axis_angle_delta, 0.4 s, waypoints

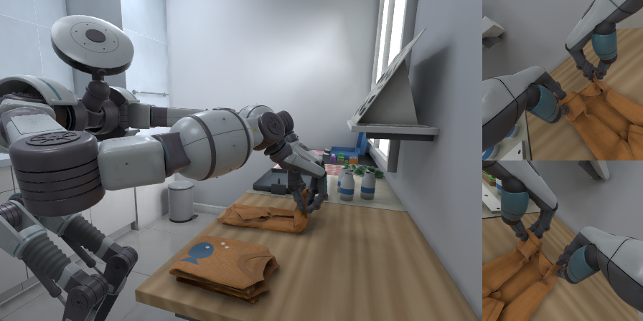R 891 -129 88, 7 6 -100, 98 20 8, 0, tips 22 45 153, 31 65 155, 6 63 153. L 902 -2 90, 5 -7 -100, -89 45 -8, 0, tips 24 -50 152, 33 -70 155, 6 -68 154. Base. Camera 816 -886 358, -15 97 -19, 99 15 1

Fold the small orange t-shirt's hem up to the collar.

right position: -1.3 0.0 1.0; rotation: -0.07 0.73 0.69 0.1; thumb: 0.4 3.5 -1.5; index: -0.3 -2.5 -1.2; middle: 0.1 -0.9 -0.5
left position: -1.3 0.2 0.9; rotation: 0.00 -0.99 0.11 1.0; thumb: 0.1 -2.8 -1.2; index: -0.3 2.1 -0.9; middle: 0.0 0.8 -0.4
base: 0.0 0.0 0.0
